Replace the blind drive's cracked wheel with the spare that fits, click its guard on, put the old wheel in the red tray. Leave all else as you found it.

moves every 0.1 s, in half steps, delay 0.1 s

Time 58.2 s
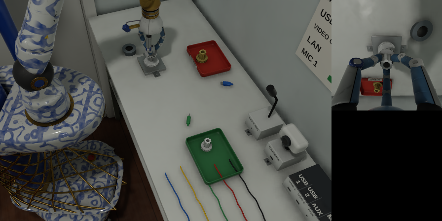C553 R490700473500600500516500599024t500480646i518510646m483509646e438592430

R500536500
R500532500
R499522499
R499512499
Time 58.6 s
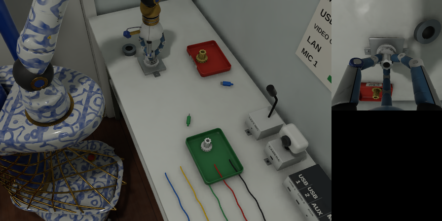C553 R490707473500600500516500599024t500480646i518510646m483509646e441594432

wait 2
Rt500506498i494496498m507496497
Rt500502499i498499499m502498499
Rt500499500i501500500m499500500
Rt500499500i501500500m499501500
Rt500498500i502501500m499501500
Rt500498500m498501500
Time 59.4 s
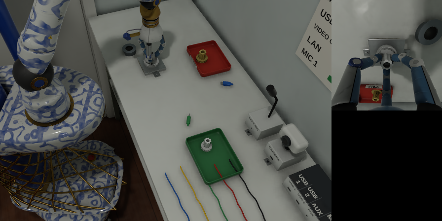C553 R490709473500600500516500599027t500479647i519511646m482510647e442595433

Rt500497500i502501500
Rt500498500m497501500
Rm498501500
hold
R500496500t500498500i502501500m498502500
R500476500t500492500i507504500m493504500
R497456503t500487500i512507500m489507500
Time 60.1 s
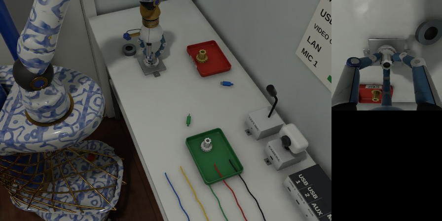C553 R490709473500600500516500599034t500475647i521512646m478512647e442595433

R483446514t500484500i514508500m486508500
R465450530
R445472547
R431494555
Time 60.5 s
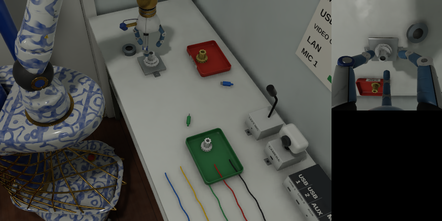C553 R487698476500600501516499599065t500459647i535520647m465520647e436591430

R426508559
R428518557
R445536544
R467550529
